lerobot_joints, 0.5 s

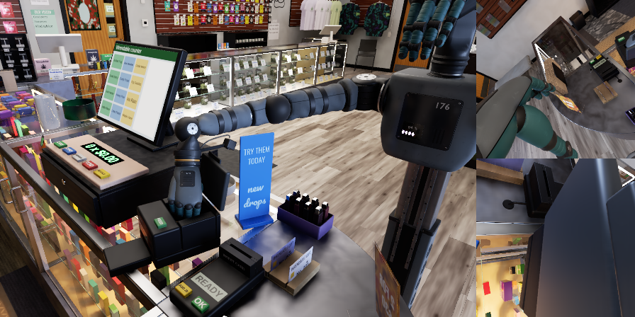R joints 80 36 -73 24 99 -73 -66, 574 -352 48, -9 -17 -98, 65 74 -19, 4, tips 15 33 124, 16 59 125, 7 44 67, -10 40 60, -21 40 54. L joints 152 16 -85 85 -66 103 -108, 325 -4 461, 0 0 -100, -100 0 0, 96, tips 15 12 123, 21 -106 124, 4 -106 125, -13 -107 122, -28 -104 102. Torso joints 843. Camera 979 170 517, -67 -62 -42, -68 73 2
{"right_j1.pos": 80.0, "right_j2.pos": 36.1, "right_j3.pos": -73.1, "right_j4.pos": 24.4, "right_j5.pos": 99.4, "right_j6.pos": -73.0, "right_j7.pos": -66.4, "right_grip.pos": 4, "right_thumb_x.pos": 15.4, "right_thumb_y.pos": 33.0, "right_thumb_z.pos": 123.6, "right_index_x.pos": 15.8, "right_index_y.pos": 59.2, "right_index_z.pos": 124.6, "right_middle_x.pos": 6.5, "right_middle_y.pos": 44.5, "right_middle_z.pos": 67.3, "right_ring_x.pos": -9.6, "right_ring_y.pos": 40.1, "right_ring_z.pos": 59.6, "right_little_x.pos": -21.3, "right_little_y.pos": 39.6, "right_little_z.pos": 54.2, "left_j1.pos": 152.4, "left_j2.pos": 16.5, "left_j3.pos": -85.5, "left_j4.pos": 85.0, "left_j5.pos": -66.2, "left_j6.pos": 103.1, "left_j7.pos": -107.7, "left_grip.pos": 100, "left_thumb_x.pos": 15.0, "left_thumb_y.pos": 12.0, "left_thumb_z.pos": 123.1, "left_index_x.pos": 21.1, "left_index_y.pos": -105.6, "left_index_z.pos": 124.2, "left_middle_x.pos": 4.0, "left_middle_y.pos": -106.2, "left_middle_z.pos": 125.3, "left_ring_x.pos": -12.6, "left_ring_y.pos": -106.9, "left_ring_z.pos": 121.5, "left_little_x.pos": -28.2, "left_little_y.pos": -104.4, "left_little_z.pos": 102.2, "t1.pos": 843.4}

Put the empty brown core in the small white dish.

{"right_j1.pos": 87.5, "right_j2.pos": 37.0, "right_j3.pos": -70.9, "right_j4.pos": 24.8, "right_j5.pos": 98.2, "right_j6.pos": -78.5, "right_j7.pos": -63.1, "right_grip.pos": 0, "right_thumb_x.pos": 15.4, "right_thumb_y.pos": 36.0, "right_thumb_z.pos": 123.6, "right_index_x.pos": 15.6, "right_index_y.pos": 56.0, "right_index_z.pos": 124.2, "right_middle_x.pos": 6.6, "right_middle_y.pos": 44.5, "right_middle_z.pos": 66.8, "right_ring_x.pos": -10.6, "right_ring_y.pos": 41.7, "right_ring_z.pos": 58.9, "right_little_x.pos": -21.5, "right_little_y.pos": 40.5, "right_little_z.pos": 54.3, "left_j1.pos": 152.5, "left_j2.pos": 16.6, "left_j3.pos": -85.3, "left_j4.pos": 85.2, "left_j5.pos": -66.1, "left_j6.pos": 103.2, "left_j7.pos": -107.5, "left_grip.pos": 100, "left_thumb_x.pos": 15.0, "left_thumb_y.pos": 12.0, "left_thumb_z.pos": 123.1, "left_index_x.pos": 21.1, "left_index_y.pos": -105.6, "left_index_z.pos": 124.2, "left_middle_x.pos": 4.0, "left_middle_y.pos": -106.2, "left_middle_z.pos": 125.3, "left_ring_x.pos": -12.6, "left_ring_y.pos": -106.9, "left_ring_z.pos": 121.5, "left_little_x.pos": -28.2, "left_little_y.pos": -104.4, "left_little_z.pos": 102.2, "t1.pos": 843.5}
